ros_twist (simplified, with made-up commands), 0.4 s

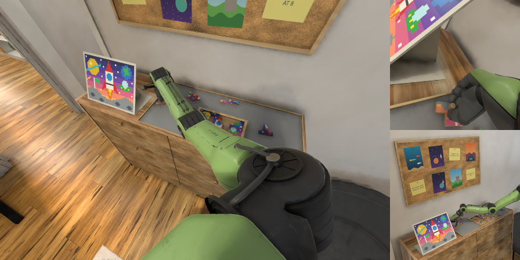R 735 -313 36, -1 -1 -100, 94 -34 0, 14, tips 15 33 124, 24 61 125, 6 61 125, -10 40 66. Base. Head -40 52. Camera 108 -48 574, 47 -39 -79, -64 -77 0

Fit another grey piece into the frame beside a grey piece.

twist: {linear: {x: -0.001, y: 0.001, z: -0.004}, angular: {x: 0.00, y: 0.00, z: 0.00}}
gripper: {position: 0.008}
thumb: {thumb_x: -0.001, thumb_y: 0.008, thumb_z: -0.001}
index: {index_x: 0.000, index_y: -0.012, index_z: -0.001}
middle: {middle_x: 0.000, middle_y: -0.012, middle_z: -0.001}
ring: {ring_x: 0.000, ring_y: 0.000, ring_z: 0.003}
cmd_vel: {linear: {x: 0.000, y: 0.000}, angular: {z: 0.000}}
head: {pan: 0.00, tilt: 0.00}
